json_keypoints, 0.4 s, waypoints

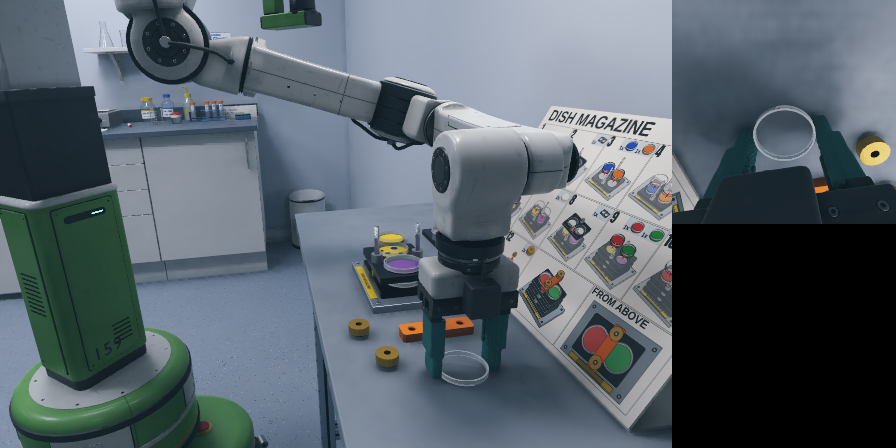R 810 -69 14, 0 0 -100, -78 -63 0, 58. Base. Camera 922 -524 333, -49 81 -31, 86 50 -4
{"arm": {"points": [810.2, -68.8, 134.3, 840.2, -44.2, 14.2, 779.2, -93.4, 14.4]}, "base": [0.0, 0.0, 0.000]}

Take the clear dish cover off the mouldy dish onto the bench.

{"arm": {"points": [810.1, -68.8, 134.1, 846.8, -39.0, 14.0, 772.7, -98.8, 14.2]}}
